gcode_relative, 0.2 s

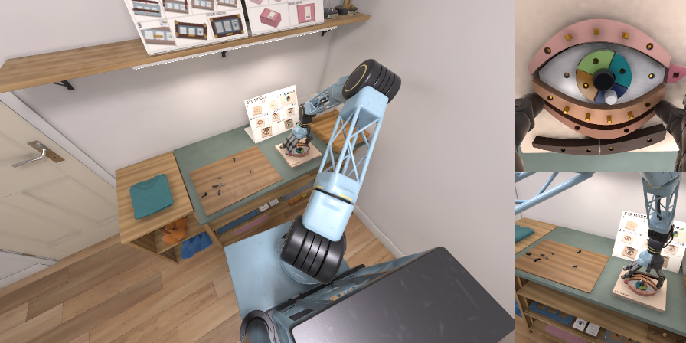R 702 -394 48, 1 0 -100, -4 100 0, 125, tips 0 -76 176, 30 102 174, 0 73 179, -30 113 167. Camera 8 177 904, 55 -21 -81, -36 -93 0

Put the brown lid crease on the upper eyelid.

G91 G1 X-0.2 Y0.0 Z-3.5 A0.0 B0.0 C0.0 S110.5
